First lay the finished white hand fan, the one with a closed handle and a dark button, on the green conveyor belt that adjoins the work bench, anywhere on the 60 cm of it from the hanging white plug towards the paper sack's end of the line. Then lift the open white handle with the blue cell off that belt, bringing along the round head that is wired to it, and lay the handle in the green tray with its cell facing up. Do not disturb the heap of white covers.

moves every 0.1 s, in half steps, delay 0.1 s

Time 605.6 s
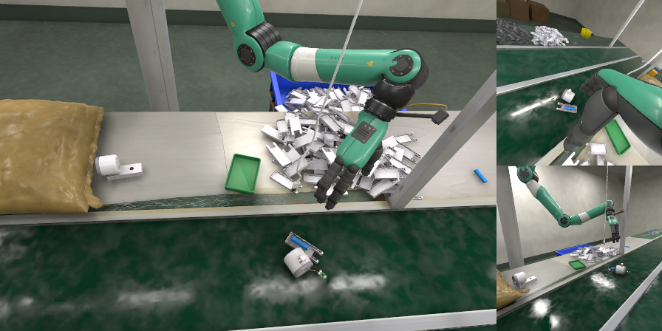C553 R568643350508599490423500436119t521486652i530630654m506630655

hold
R504498516496498500500t500506501i500494501m500494500
R508498540489496500500t500511501i500489501m500488500
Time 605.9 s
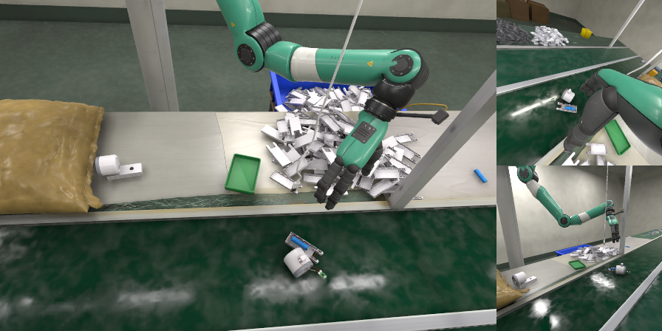C553 R568643351508599489423499436119t521488652i530628654m506629654

R507496569481494501500t500511501i500488501m500488500
R501494591475494502500t500512500i500489500m500488500
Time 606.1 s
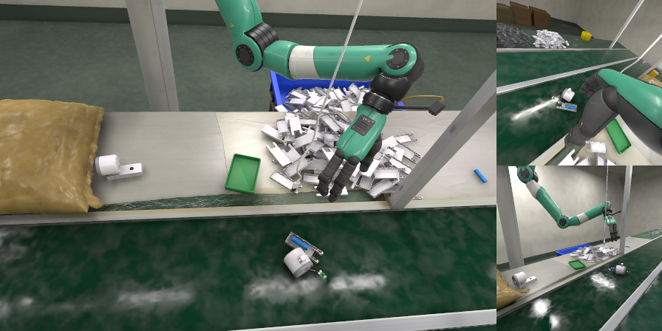C553 R569642357508598482425495434102t522497653i530619655m506620654

R483492600471492503500t500504501i500499500m500499500
R462492596469488504500t500514501i500492501m500496500
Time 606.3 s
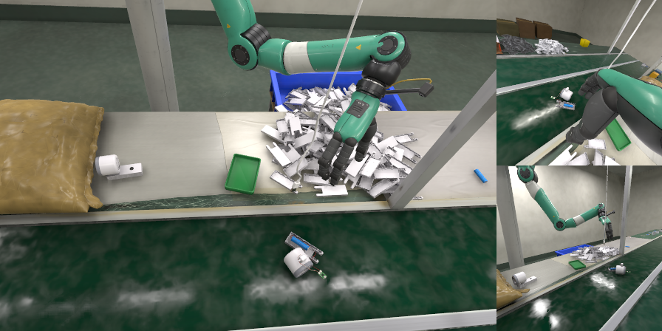C553 R568641368508596472427487433092t522502653i530614655m506615655

R439490582471488503500t500504500i500497500m500496500
R420490564476488504500t500501499i500498499
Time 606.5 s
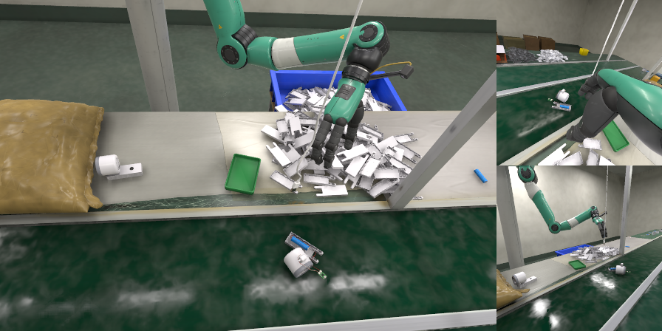C553 R562639377509592461430478432083t522508654i530610656m506614654

R406490539478486505500t500497499i500500499m500497500
R398488516481486506500t500508500i500496500m500496500
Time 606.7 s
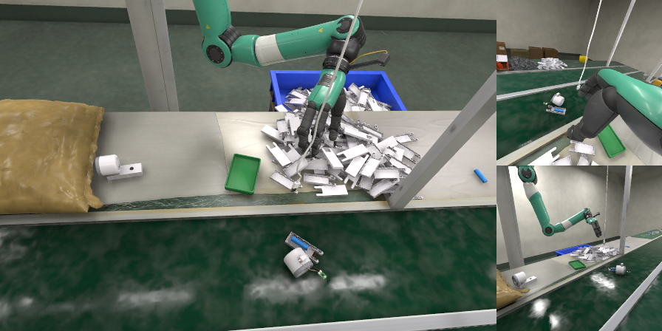C553 R552638382510588454435471430085t521505653i530611655m506611655

R396486494486488508500t501521499i500488500m500493499
R399486475489488509500t500499500i500500499m499500500
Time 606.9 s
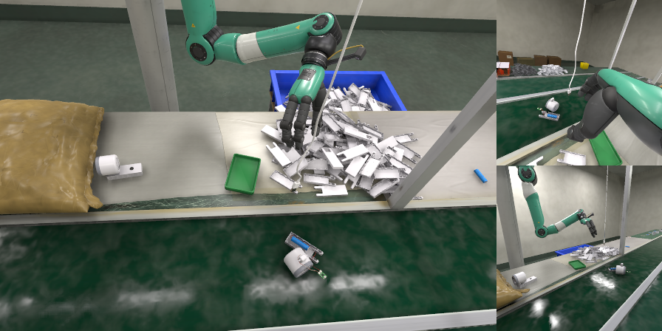C553 R540636381510586450439466428072t522514654i530606655m506608654

R402486463491486510500i500504500m500502500
R407486454494488511500
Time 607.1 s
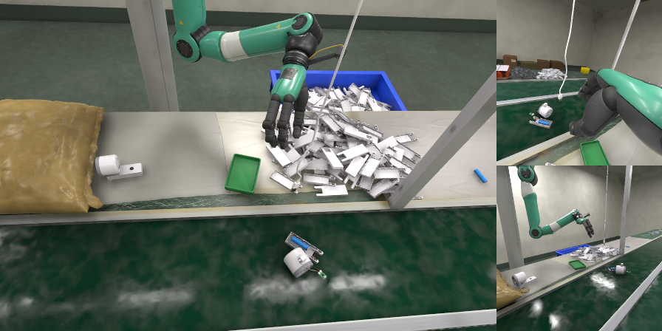C553 R530635377510585448445462426077t522511654i530608654m505609654

R409488449496488512500
R410488446496488512500m500501500
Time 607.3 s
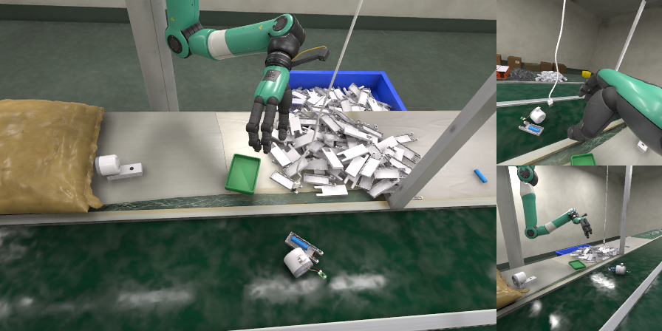C553 R520633372509585448450459424083t521507653i530610655m506610654

R410488445497488514500t500499500
R410492445497488514500
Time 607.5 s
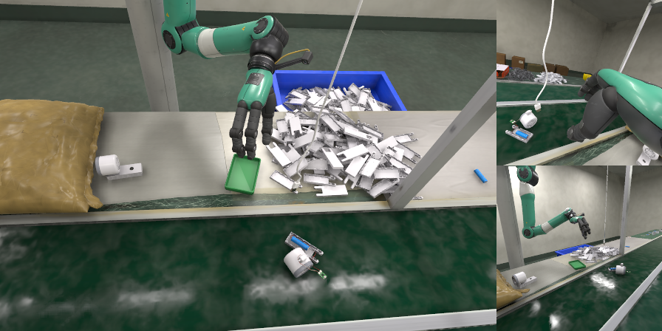C553 R510632366507586449456457421084t521506653i530610655m506610654

R409494449499488513500
R406496452500486515500
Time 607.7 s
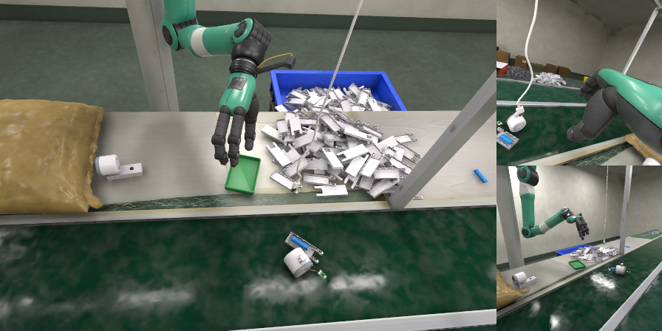C553 R500632360506586449462455419084t521506653i530610655m506610654

R402502463499486518500
R399508475499486518500
